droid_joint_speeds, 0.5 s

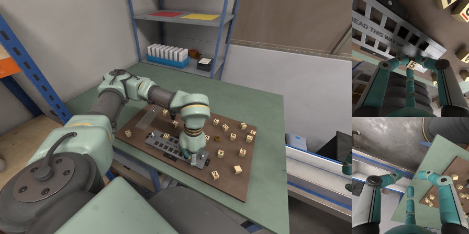R joints 108 43 -96 106 -113 113 112, 474 -214 1083, 0 0 -100, -5 100 0, 38, tips 0 -27 147, 23 14 147, -23 14 147. L joints 82 48 -88 134 -130 108 32, 354 184 944, -2 -4 -100, 95 -32 0, 19, tips 0 21 147, 11 -6 147, -17 -11 147. Torso joints 392. Base. Head 38 43. Camera 91 51 1431, 57 45 -69, 62 -79 0

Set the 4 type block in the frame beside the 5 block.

[0.00, 0.00, 0.00, 0.00, 0.00, 0.00, 0.00, 0.73, 0.000, 0.000, 0.000, 0.000, 0.000, 0.000, 0.000, 0.000, 0.000, 0.15, 0.01, 0.05, 0.00, 0.14, 0.06, -0.18, 0.75, 0.000, 0.009, 0.001, 0.019, -0.014, 0.000, -0.008, -0.006, 0.001, 0.000, 0.000, 0.000, 0.000, 0.00, 0.00]
